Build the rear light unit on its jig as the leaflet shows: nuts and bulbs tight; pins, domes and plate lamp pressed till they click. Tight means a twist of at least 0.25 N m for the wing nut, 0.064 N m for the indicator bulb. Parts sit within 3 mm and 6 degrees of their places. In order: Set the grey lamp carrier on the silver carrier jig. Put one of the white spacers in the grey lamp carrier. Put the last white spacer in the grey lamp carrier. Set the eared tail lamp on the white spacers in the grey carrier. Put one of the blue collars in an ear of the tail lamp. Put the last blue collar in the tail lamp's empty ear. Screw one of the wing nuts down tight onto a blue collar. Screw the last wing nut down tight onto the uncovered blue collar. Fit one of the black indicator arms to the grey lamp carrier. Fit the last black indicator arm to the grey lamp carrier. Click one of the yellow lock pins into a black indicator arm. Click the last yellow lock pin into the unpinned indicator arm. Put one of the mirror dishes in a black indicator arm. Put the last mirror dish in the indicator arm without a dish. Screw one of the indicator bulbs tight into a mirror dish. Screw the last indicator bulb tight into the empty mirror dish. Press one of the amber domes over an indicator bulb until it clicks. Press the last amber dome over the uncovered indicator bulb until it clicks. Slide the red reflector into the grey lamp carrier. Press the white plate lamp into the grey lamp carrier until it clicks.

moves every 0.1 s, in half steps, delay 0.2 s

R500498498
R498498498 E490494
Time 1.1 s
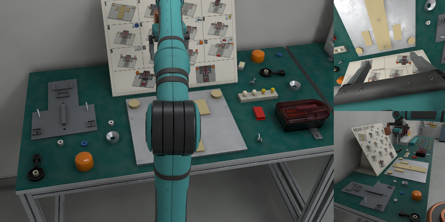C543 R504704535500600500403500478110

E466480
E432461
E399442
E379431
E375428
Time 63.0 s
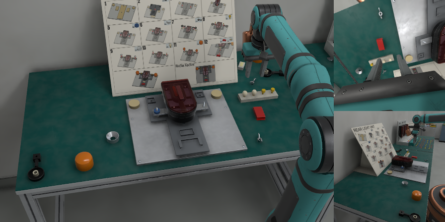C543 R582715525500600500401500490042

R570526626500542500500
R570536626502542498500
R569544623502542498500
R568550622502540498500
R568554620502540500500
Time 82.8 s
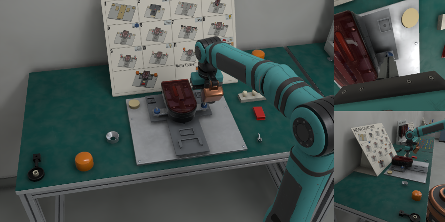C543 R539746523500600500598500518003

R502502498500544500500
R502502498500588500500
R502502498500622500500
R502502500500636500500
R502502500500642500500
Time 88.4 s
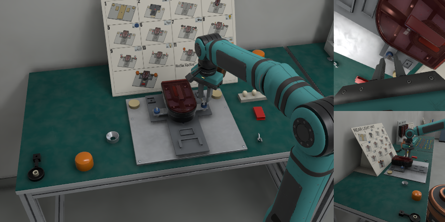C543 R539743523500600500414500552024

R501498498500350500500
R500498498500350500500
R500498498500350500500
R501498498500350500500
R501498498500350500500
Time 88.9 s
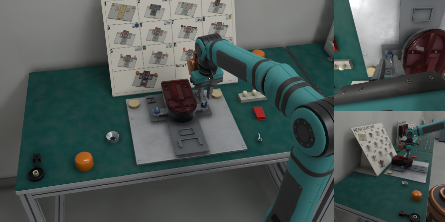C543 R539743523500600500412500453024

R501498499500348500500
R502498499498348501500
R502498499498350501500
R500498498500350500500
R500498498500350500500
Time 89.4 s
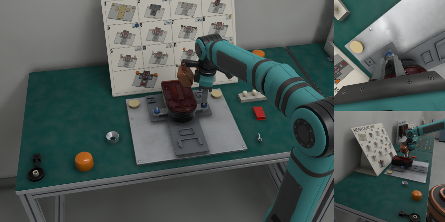C543 R539743523500600500495500400024

R501496498500350500500
R501496498500350500500
R501498498500350500500
R502498499500348500500
R502500499500356500500
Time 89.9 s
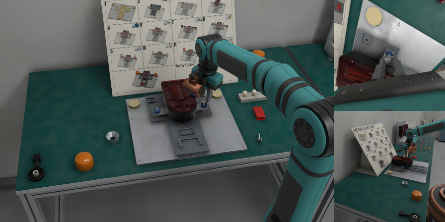C543 R539743523500600500583500444024

R500512500500394500500
R500522498
R500522498
hold
hold
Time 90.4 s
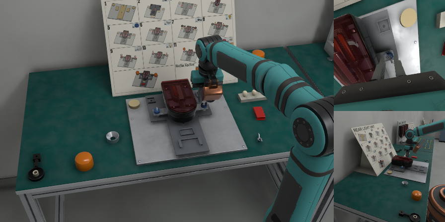C543 R539745523500600500599500516024

R500500498500500500476
hold
hold
hold
hold
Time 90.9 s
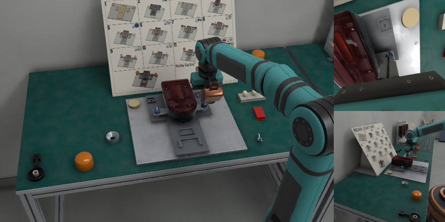C543 R539746523500600500598500517003

hold
R502498498500542500500
R502498498500586500500
R502498498500622500500
R502498498500636500500
R502498500500642500500
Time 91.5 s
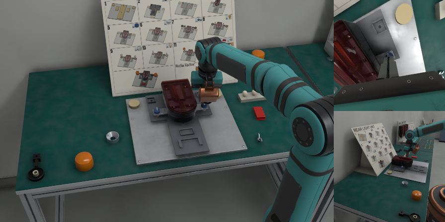C543 R539746523500600500600500492003

R502498499500642500500
R502498499500644500500
R501498499500644500500
R501498498500644500500
R503498499500644500500
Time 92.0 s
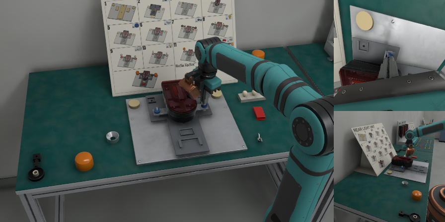C543 R538746523500600500551500414003

R503498497500644500500
R502498498500644500500
R502498498500644500500
R503498497500644500500
R502498496500644500500
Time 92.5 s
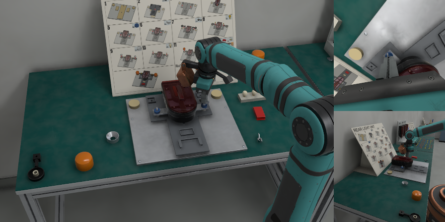C543 R538746523500600500457500410003

R503498497500644500500
R502498497500644500500
R502498496500644500500
R500498498500644500500
R500498498500642500500
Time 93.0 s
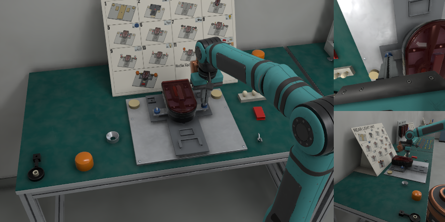C543 R539746523500600500401500485003

R502498498500642500500
R501498497500642500500
R501498497500644500500
R500498497500644500500
R500498497500644500500
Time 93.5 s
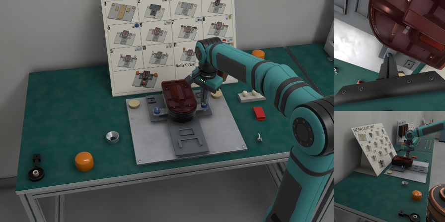C543 R539746523500600500432500573003

R499498497500644500500
R498498499499644502500
R500498500500644500500
R500498500500642500500
R500498500500636500500
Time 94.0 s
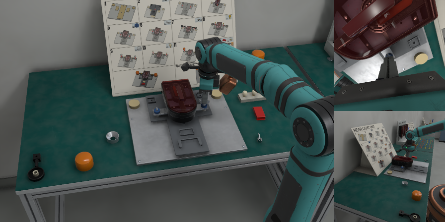C543 R539746523500600500523500597003

R499498498500600500500
hold
hold
hold
hold
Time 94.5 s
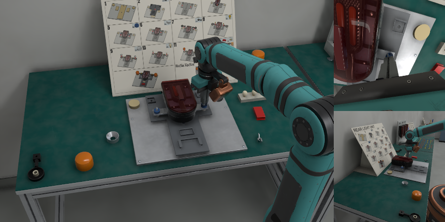C543 R539746523500600500581500558003

hold
R501498498500502500521
hold
hold
hold
R501496498500498500500
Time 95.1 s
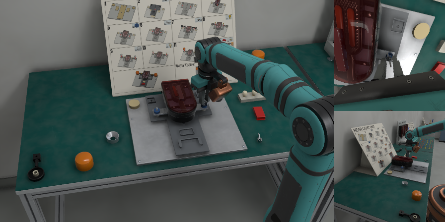C543 R539746523500600500582500557024

R501486498500488500500
R501474498500472500500
R501476498502434501500
R501482498500398500500
R500492500500370500500
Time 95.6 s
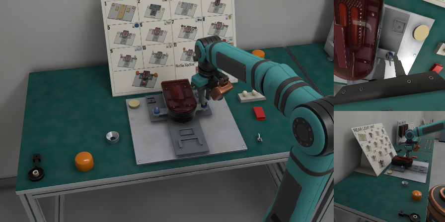C543 R539745523500600500577500563024

R500496500500356500500
R499498498500352500500
R501496497500350500500
R502496498500350500500
R502498498500350500500
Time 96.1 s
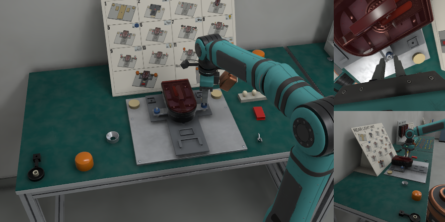C543 R539743523500600500500500600024

R501498498500350500500
R501498498500350500500
R501498498500348500500
R502498499501348502500
R501498497501350502500
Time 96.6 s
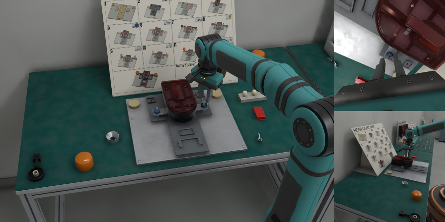C543 R539743523501600500414501552024

R500498498500350502500
R500498498500350500500
R500498498500350500500
R501496498500350500500
R501496498500350500500
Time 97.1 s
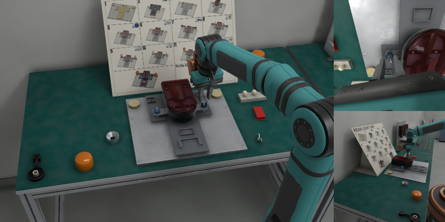C543 R539743523500600500412500453024

R501498499500350500500
R502498499500348500500
R502498499500348500500
R502498500498350500500
R500498498498350500500
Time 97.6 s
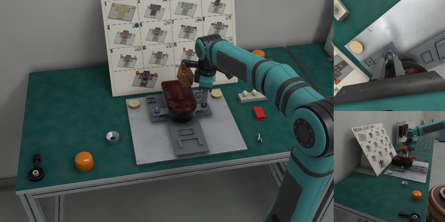C543 R539743523500600500495501400024

R501498498500350500500
R501498498500350500500
R501498498500350500500
R502498499500350500500
R500500500500356500500
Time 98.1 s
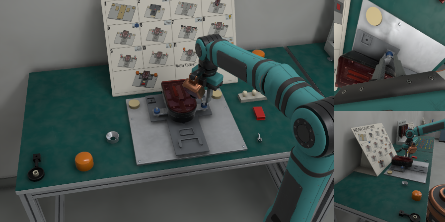C543 R539743523500600500583500444024

R499510498500394500500
R500522498
R500522498
hold
hold
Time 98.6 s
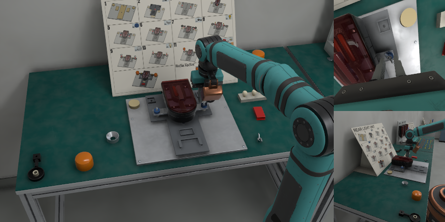C543 R539745523500600500599500516024

R502500498500498500476
hold
R500498498500500500500
hold
R500500498
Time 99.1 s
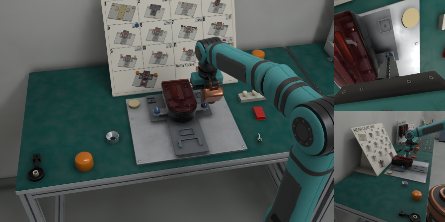C543 R539746523500600500598500518003

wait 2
R500500498500544500500
R500500498500586500500
R500500498500622500500
R500500498500636500500
R500500498500642500500
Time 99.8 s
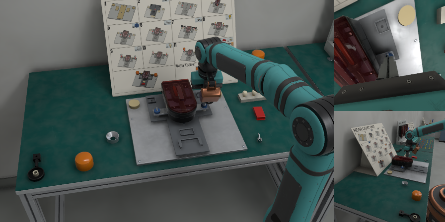C543 R539746523500600500600500501003

R499500498500644500500
R502500499500644500500
R501500499501644501500
R501500498502644501500
R501500498502644501500
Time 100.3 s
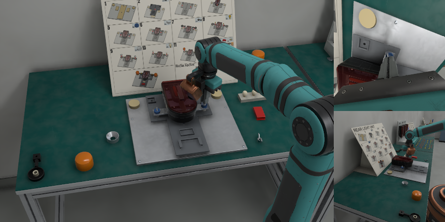C543 R539746523500600500559499419003

R500500498500644500500
R500500498500644500500
R500500498500644500500
R499500498500644500500
R500500500500644500500
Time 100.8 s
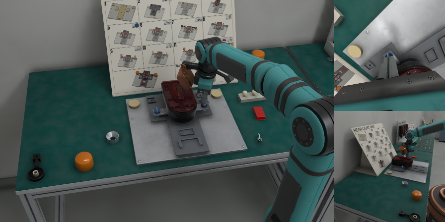C543 R539746523500600500466500406003

R501500499500644500500
R501500498500644500500
R501500498501642498500
R500500498500642498500
R500500498500642500500
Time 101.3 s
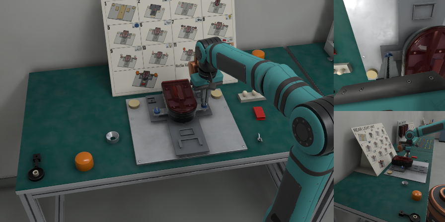C543 R539746523500600500403500476003

R500500498500644500500
R500500500500644500500
R502500499500644500500
R501500499500644500500
R501500498500644500500
